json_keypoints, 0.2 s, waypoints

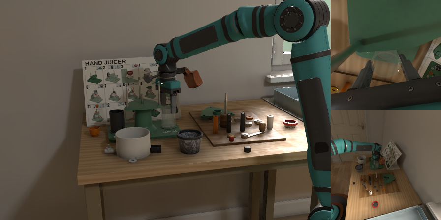R 668 334 92, 0 0 -100, 94 35 0, 56. Camera -672 712 505, 92 -25 -29, -27 -96 -3
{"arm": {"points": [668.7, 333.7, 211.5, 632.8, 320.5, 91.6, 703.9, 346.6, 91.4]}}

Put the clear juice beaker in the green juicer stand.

{"arm": {"points": [668.9, 333.7, 210.0, 627.9, 318.7, 90.1, 709.3, 348.6, 89.9]}}
